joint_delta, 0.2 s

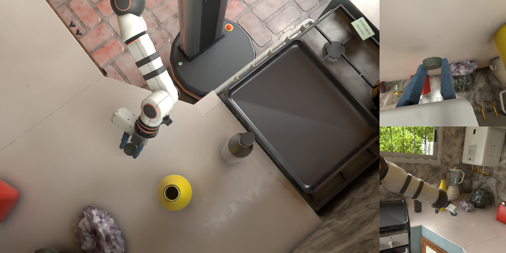R joints -23 64 82 22 -56 88, 320 -636 60, 16 -62 -77, 96 29 -3, 39. Torso joints 930. Camera 510 -570 1030, -15 12 -98, 62 78 0

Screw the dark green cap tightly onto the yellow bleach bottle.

R538578499613477400490
